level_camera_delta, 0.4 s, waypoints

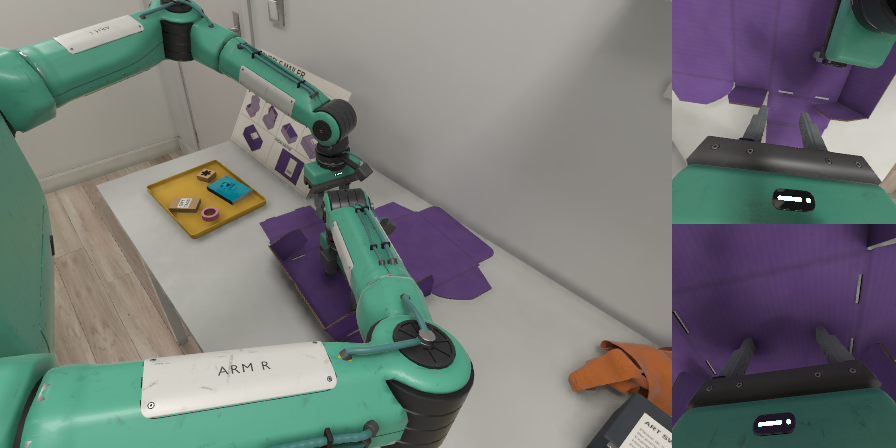R 27 646 544, 0 100 0, 52 0 -86, 92. L 2 551 688, 0 100 0, -86 0 -51, 46. Base. Camera 660, 1 65 76, 100 -2 0

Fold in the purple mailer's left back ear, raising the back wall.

R500520496496500499501 L506502504500500500540 B500501500
